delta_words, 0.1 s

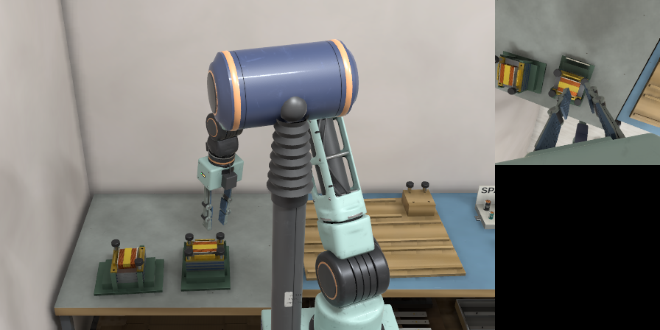R -88 1020 1423, -11 99 7, 82 5 58, 34. Base. Camera 1170, 0 52 85, 100 1 0

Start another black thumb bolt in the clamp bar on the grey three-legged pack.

R right 57 away 28 cw 6 close 3 B500500500
